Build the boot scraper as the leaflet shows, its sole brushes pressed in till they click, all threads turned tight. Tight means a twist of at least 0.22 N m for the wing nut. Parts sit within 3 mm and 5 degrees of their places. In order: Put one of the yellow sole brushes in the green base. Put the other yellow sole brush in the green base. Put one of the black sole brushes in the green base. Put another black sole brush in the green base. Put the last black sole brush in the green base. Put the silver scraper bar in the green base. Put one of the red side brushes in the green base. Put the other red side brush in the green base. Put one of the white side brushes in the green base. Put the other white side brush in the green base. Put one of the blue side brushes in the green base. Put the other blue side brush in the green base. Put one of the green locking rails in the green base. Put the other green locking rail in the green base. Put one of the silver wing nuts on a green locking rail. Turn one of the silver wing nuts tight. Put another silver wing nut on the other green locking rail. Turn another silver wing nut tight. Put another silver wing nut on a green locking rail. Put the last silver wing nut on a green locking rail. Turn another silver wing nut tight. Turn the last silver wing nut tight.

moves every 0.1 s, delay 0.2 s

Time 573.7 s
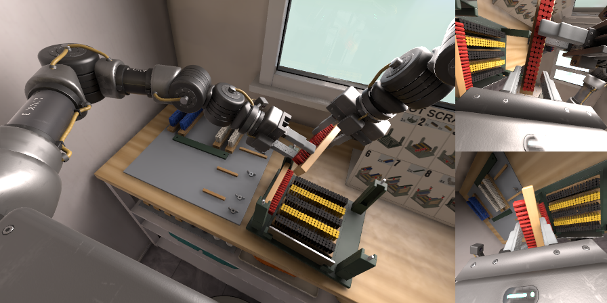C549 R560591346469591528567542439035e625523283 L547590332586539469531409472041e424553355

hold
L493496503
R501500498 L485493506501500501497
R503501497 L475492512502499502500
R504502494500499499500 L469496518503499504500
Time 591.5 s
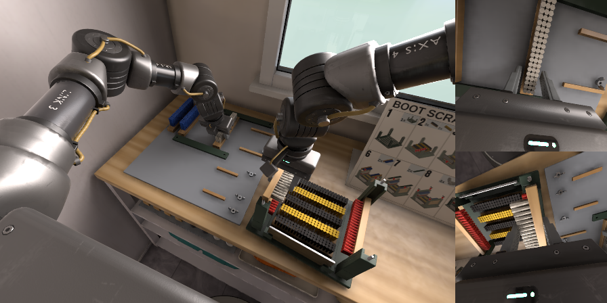C549 R536614328500600500414500551045e576505297 L496645403515594531590500457038e438549357

hold
hold
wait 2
R500503500
R500508500
R500516500
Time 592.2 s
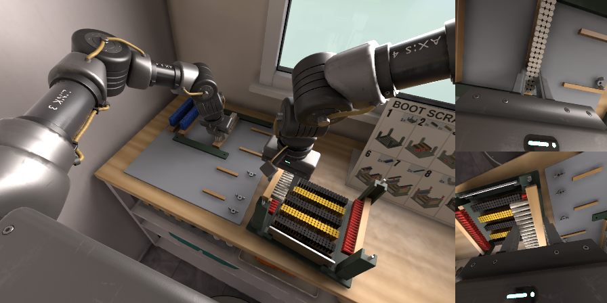C549 R536614328500600500414500552045e576505297 L496645403515594531590500457020e438549357

R500522500
R500524500
R500521500
R500515499
R500509499
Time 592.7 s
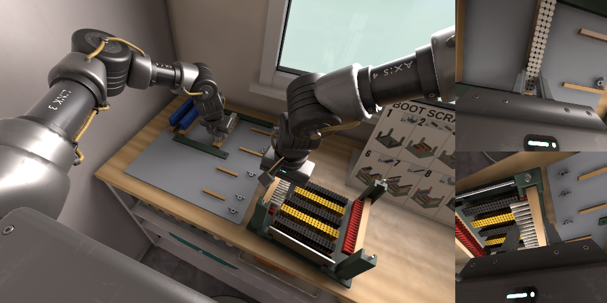C549 R536623328500600500414500552045e575512300 L496645403515594531590500457020e438549357

hold
R500501499
hold
R500501500500500500500
R500501500500500500513
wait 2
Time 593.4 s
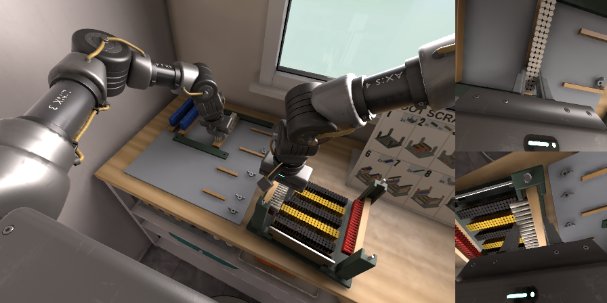C549 R536627328500600500414500552045e575515302 L496645403515594531590500457020e438549357

hold
R500500499
hold
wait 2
R500493500 L500496500
R500485500 L500491500
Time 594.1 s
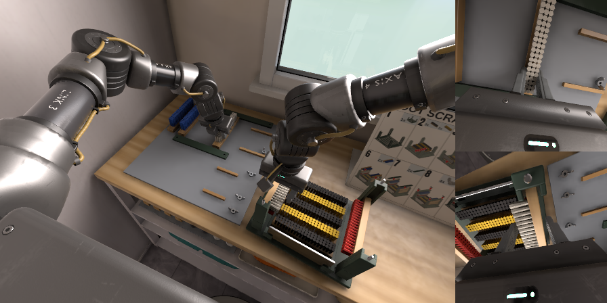C549 R536627328500600500414500552058e575515302 L496645403515594531590500457020e438549357

R500473500 L501481499
R501462499500501500512 L501473498e497479499
R502458500501506501500 L503467496499500499500
R504461501501513502500 L506466491498501497500
R507468504501524503500 L512467485496501494500
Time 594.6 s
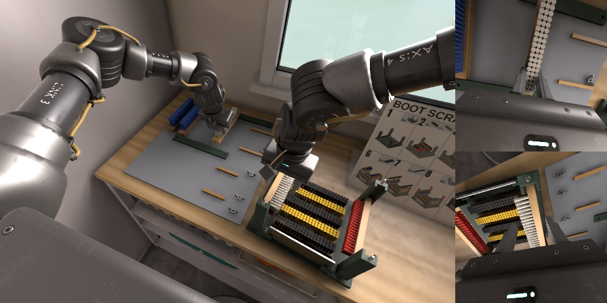C549 R536614328500600500415500553059e577507298 L496636403515594531590500457020e438543356

R509476505502534504500 L516471478495502491500
R512482506502542505500e525494491 L521474472493503488500
R514484507502547507500e527498492 L526475466492504486500
R514486507501548508500e529502492 L528476463491504486500
R515487507500548509500e529504492 L529477462491504485500
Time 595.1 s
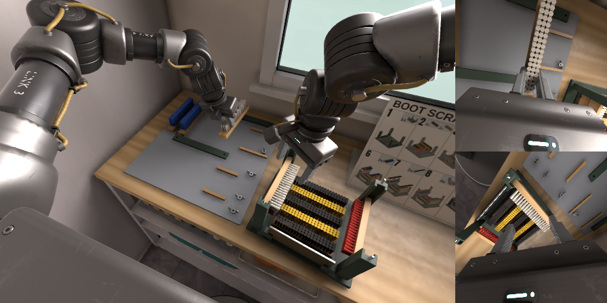C549 R541600330494600505457493590070e587500292 L504621392530593522587482455020e431535355

R514486507499549509500 L529477461490504485500
R514486507498549510500 L528477461490504484500
R514486507497548511500 L528476461490504484500
R514486507497548512500 L527476462490504485500
R514485508496548512500 L528477461490505485500
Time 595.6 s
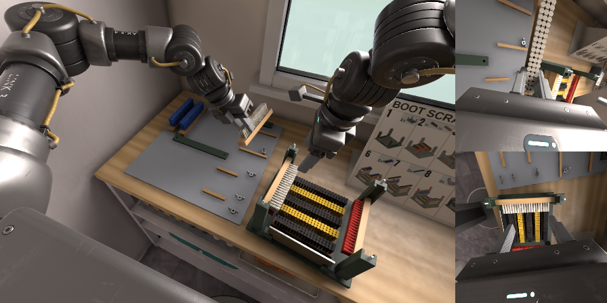C549 R548593334486598513543495590070e602501288 L519609372555583504575453455020e423536354

R514486507495547513500 L528479462490505485500e495511500
R514486507494547514500e521505488 L527481462490505485500
R514486507493548514500 L527481461489505485500
R514485507492547515500 L527483461489505485500
R514486507492546516500 L526484462490504485500
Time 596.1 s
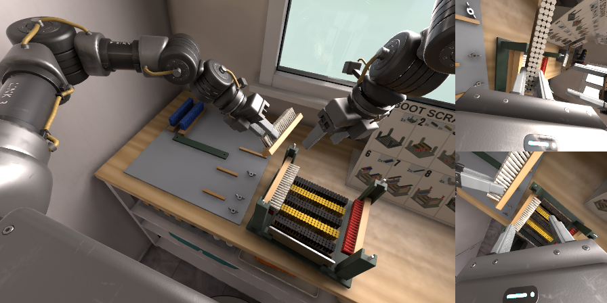C549 R556585338477595520595518525070e615505282 L534597352574565485556427460020e420541354

R513486507492543516500 L523487467491504487500
R512487506492539515500 L519490472492504489500
R509490505493530512500 L514492480494503492500
R505495503495519507500 L508495488497502495500
R502497501498509503500 L503497495
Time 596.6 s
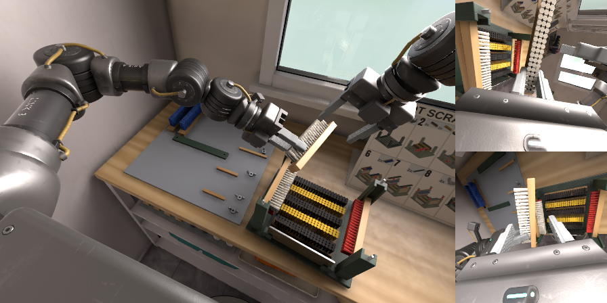C549 R563578342470591527576541449070e624510277 L546590334585543470534411470020e423553354

L500500498499500499500
hold
hold
R499505501e498498501
R497510503e498503504
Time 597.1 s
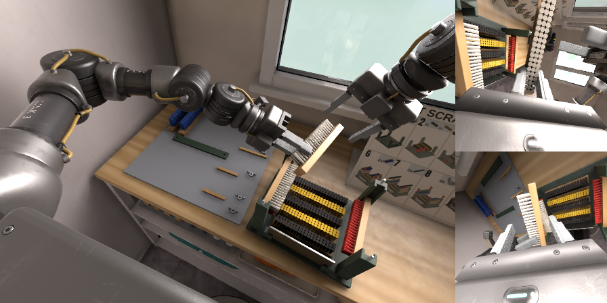C549 R564577342469591528567542439070e626511276 L547590332586539468531409472020e424556354

R495517505499500500500e497509508
R494522507
R494523507
R493522507
R494516504
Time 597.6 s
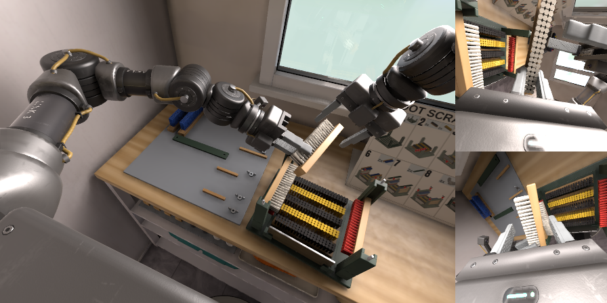C549 R562585345469591527567542439070e625514279 L547590332586540468531409472020e424556354

R496510503
R498504501
R500501500
hold
R500500500500500500460
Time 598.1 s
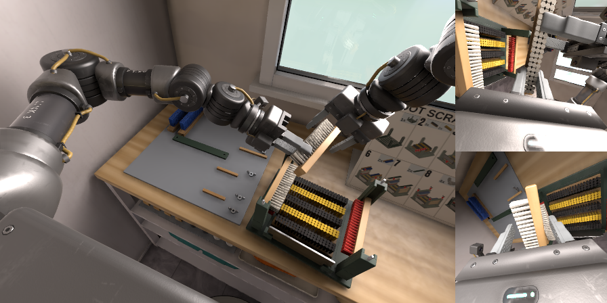C549 R559591347469591527567542439070e623519283 L547590332586540468531409472020e424555354

R500500500500500500460
R500500500500500500460
R500499500500500500460
R500499499500500500460
R500500499500500500490
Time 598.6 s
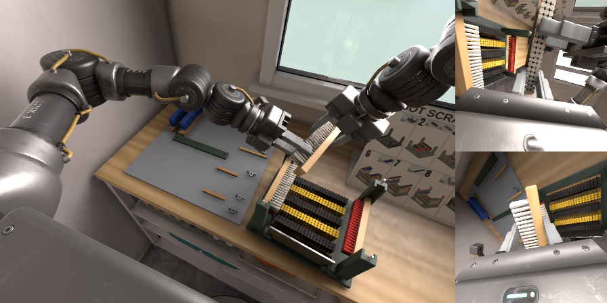C549 R559591347469591528567542439046e623519283 L547590332586539468531409472020e424556354

R500500499500500500490
R500500500500500500490
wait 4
L500499500500500500521
hold
hold
hold
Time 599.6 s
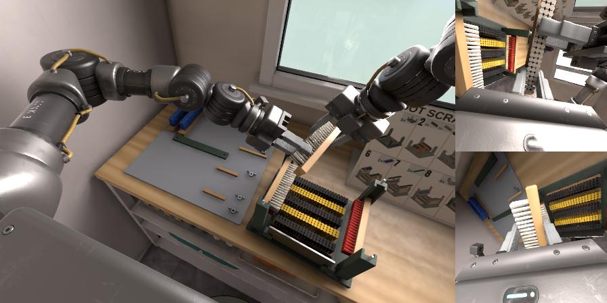C549 R560591347469591528567542439045e623519283 L547589333586540468531409472024e424555354

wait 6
L499500499
hold
hold
hold
L493496502
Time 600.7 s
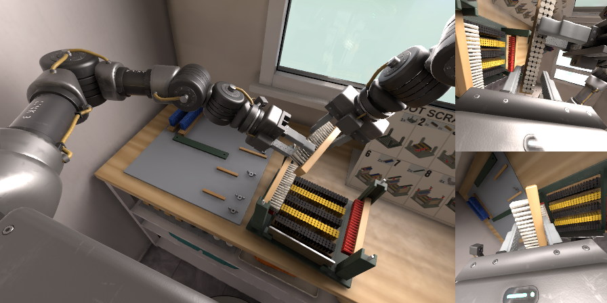C549 R560591347469591528567542439045e623519283 L547589332586539468531409472041e424555354

R501500498 L483493506501500500497e484490497
R502501496 L472494513503500501500
R504502494 L464499519506500503500
R509504490498499497500 L461514527511500507500
R514506485497497495500 L462530533516500511500
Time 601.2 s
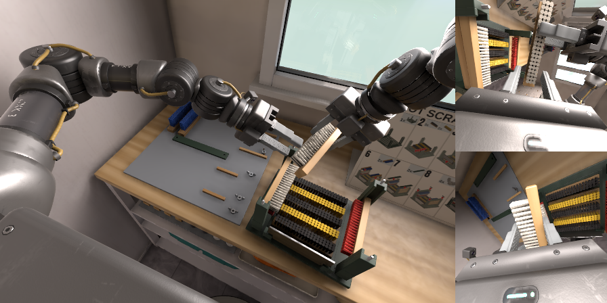C549 R560592346469591528567542439045e624519282 L539588336586541469532410469038e418553353

R520508478495496493500 L462542538520500515500
R525510471493496491500 L463545539522501516500e493486498
R528511467492495490500 L463545539523502518500
R529511465492494489500e504490491 L461543538522502519500
R530512465492494489500e503490491 L460540538521502520500
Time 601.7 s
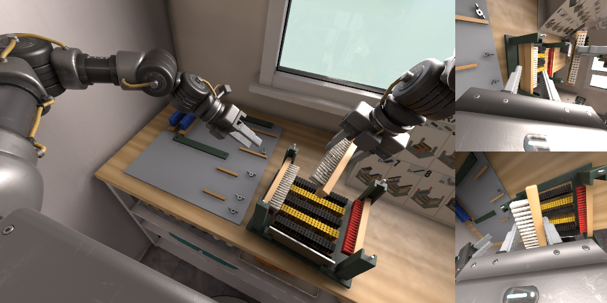C549 R570596335478596519575529440045e626517279 L518606354573567486549434444038e408547349

R529512466491494489500 L460534537520502521500
R526512469492494490500 L460524536518501522500
R522513474493495492500 L460514535516500522500
R516515482495497495500 L456508538514496521500
R509515489497498497500 L452506540511493518500e506487501
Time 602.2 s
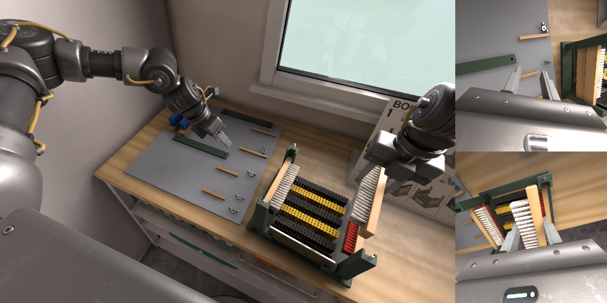C549 R585602318496600504584506447045e629514275 L497623374544589512563479426038e410542350

R503513495 L449506543507490513500e497491498
R500510499 L448506547504487508500
R499505500 L449506547501486503500
L451505547500485500500
L452503547499485498500
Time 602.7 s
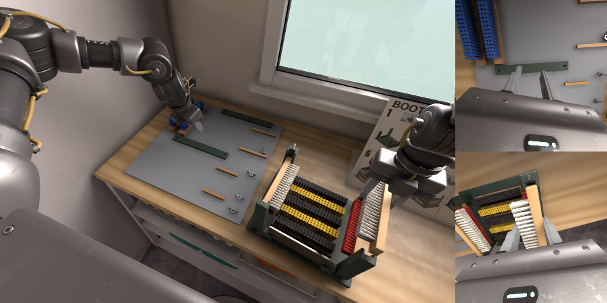C549 R588609314500600500586500449045e630517275 L471626396518594529577505436038e409537350

L454501547499486497500
L463505539499489497500
L473509528500492498500
L487507515
L496503505501498500500
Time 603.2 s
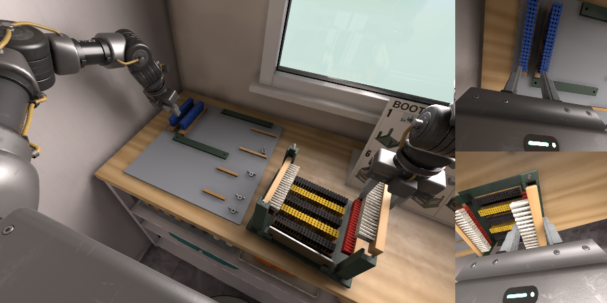C549 R588609314500600500586500449045e630517275 L448629419515594530589500455038e406541349

hold
hold
L500499500
hold
hold
L500499501
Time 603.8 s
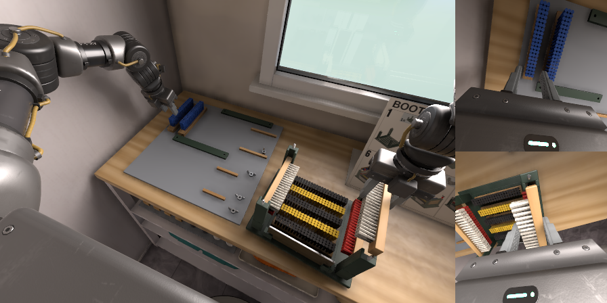C549 R588609314500600500586500449045e630517275 L446630421514594531591501458038e407543349

hold
hold
hold
R500500500 L501502500
R501501501 L501504501
R501503501 L501508503
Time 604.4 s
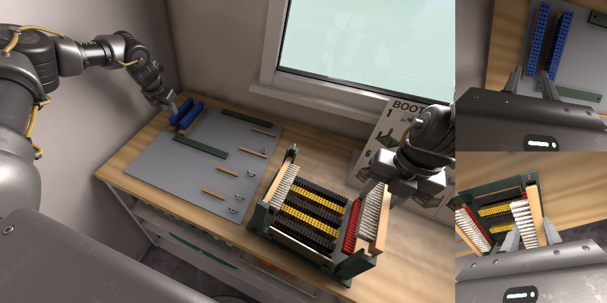C549 R588609314500600500586500449045e630517275 L446630421514594531591500458038e407543349

R501504501 L502512504
R500505501 L503518505499500500500
R500506501 L503522507
R500507500500500499500 L503521507
R501507500 L502517505
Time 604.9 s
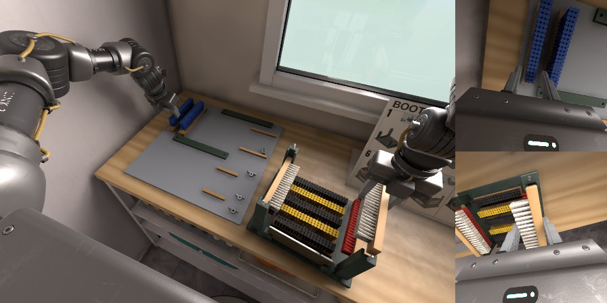C549 R588611314500600500586500449045e630519276 L447636424514594530591500458038e411547351

R500504499 L502509503
R500502499
hold
R500500500
L500499500500500500462
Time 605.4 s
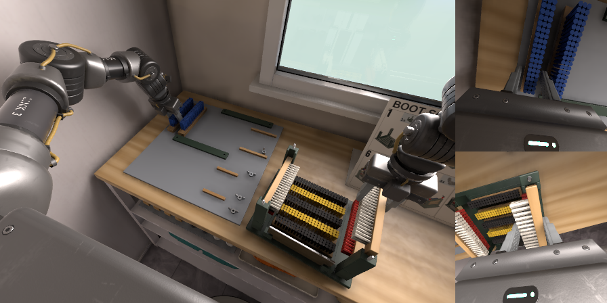C549 R588614314500600500586500449045e630520277 L448643426514594530591500458038e415552352

hold
hold
hold
hold
hold
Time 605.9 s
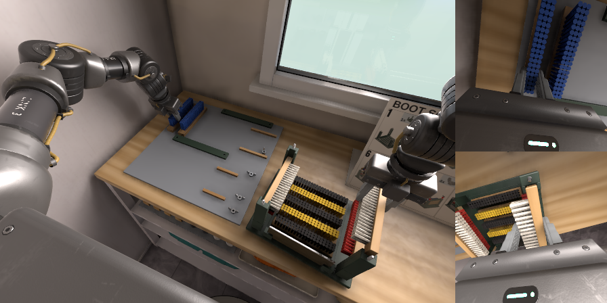C549 R588614314500600500586500449045e630521277 L448642426514594530591500458021e415551352

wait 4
L500500499
hold
hold
hold
R500504500
R500509500
R500516500
R500521500
R500524499
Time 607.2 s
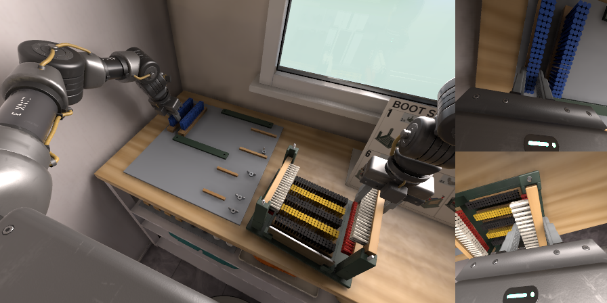C549 R588616315501600500586500449045e630522278 L448642425514594530591500458020e415551352

R500521499
R500515500e498508504
R500509500
hold
hold
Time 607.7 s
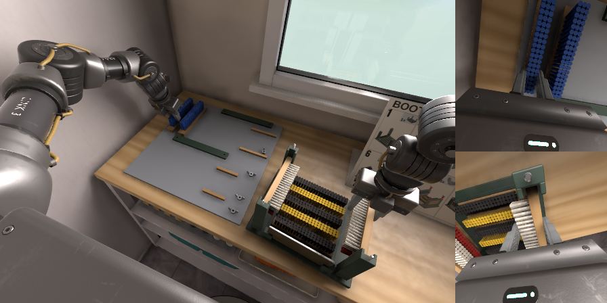C549 R588627314500600500586499449045e630529280 L448642425514594530591500458020e415551352

R500501500500500500513
hold
hold
hold
hold
R500500499
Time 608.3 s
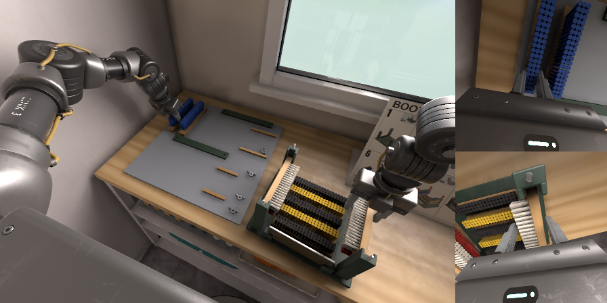C549 R588627315501600500586499449058e629529281 L448642425514594530591500458020e415551352

hold
hold
hold
R500493500 L500493500
R500485500 L500484499
R500473500 L501469498500499499500e493477498
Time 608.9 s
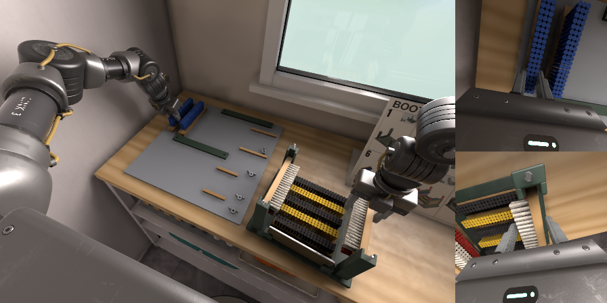C549 R588627314500600500586499449058e630530280 L448642425514594530591500458020e415551352

R499463499500499501522 L504459495498497497500e493473497
R495459500501495501500 L512455487492490494500
R488464501501488501500 L520459477486481491500
R479472505502477502500e490477502 L530463468479472489500
R470482507504467503500e487483506 L537467461472466488500
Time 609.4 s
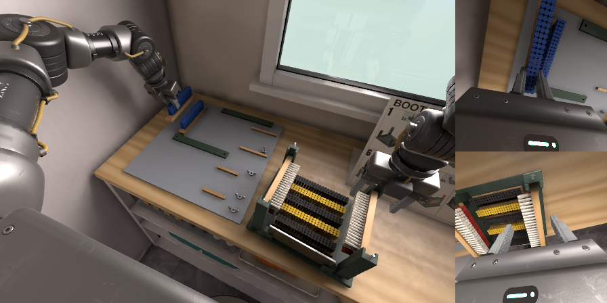C549 R587609315499600501588501453080e630519277 L451623422517595525594491468020e413540351

R463489509506459503500 L542468456468462489500e523485505
R459493509507454502500 L544469453466460492500e523480503
R457493509508452502500 L544471453465460496500e525476502
R455494508509451502500 L544474452463460500500e526480502
R456495508510452501500 L543481452461461504500e527489503
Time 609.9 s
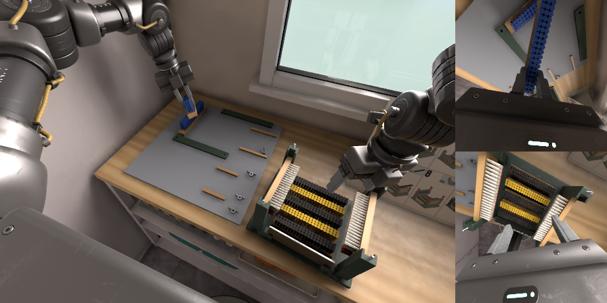C549 R569602319493599507598506520080e622512280 L471607400530595490589477540020e420532352

R456495510512452500500 L543487452460462508500e526498504
R457494510513453499500 L543493453460465511500e525505504
R456494509513452498500 L544497452459467515500e523511505
R456494509514453497500 L543498452458469519500e524518506
R457494509515454496500 L542498454458472521500e523523505
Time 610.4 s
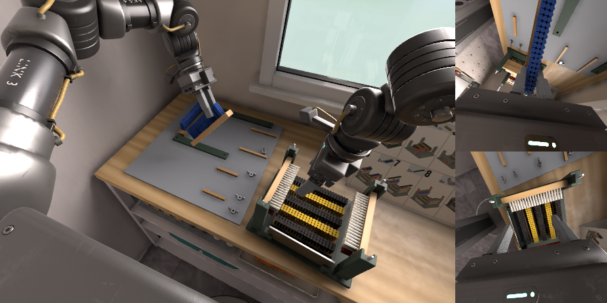C549 R546600323482597516546493588080e611509287 L493599376539578452540533585020e433527354

R456494509516454495500 L541499454458475524500e524529505
R456494509517454495500 L540501456460479525500e523533504
R459494509517457494500 L532508465468485521500e519532502
R463495507516461494500 L522515475477491516500e517528501
R471496506512470495500 L512519487487496509500
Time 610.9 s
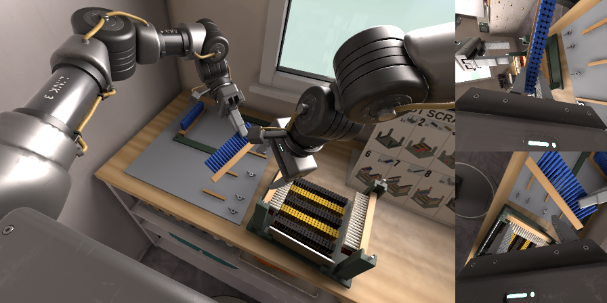C549 R523597328473593525465466587080e597507293 L515599353541548423481587545020e445539356

R481498503508481497500 L505520495
R492498501504491499500 L501512499499499500500
L500505499
hold
hold
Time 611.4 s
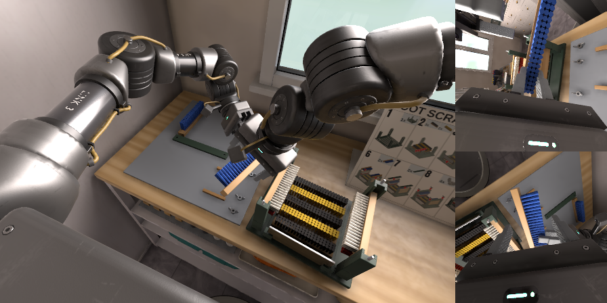C549 R512595330468591528432458560080e588506296 L519607348541540418469591528020e451549356

R499505501
R497510503
R495517505
R494521506
R493523506
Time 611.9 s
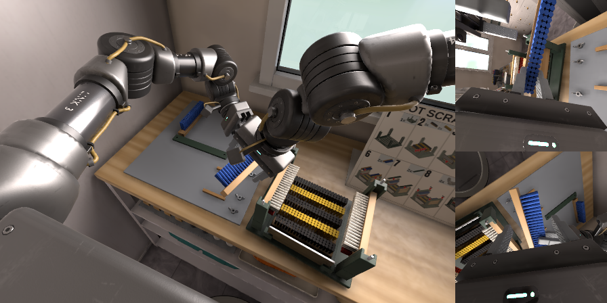C549 R511598331468591528433458561080e587508297 L519607348541540418469591529020e451550357

R493521506
R494516505
R496510503
hold
R500501500
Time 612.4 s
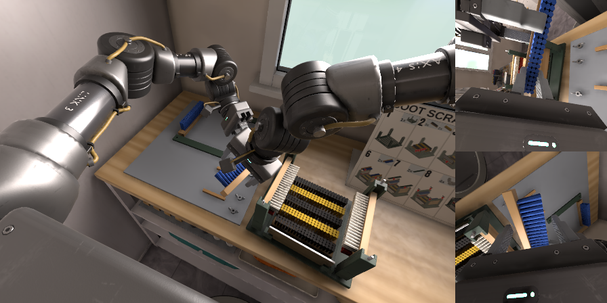C549 R508608334468591528433458561080e583516301 L519607348541540418469591529020e451550356

hold
R500500500501500499460
R500500500500500499460
R500500500500500500460
hold
R500500499500500500460
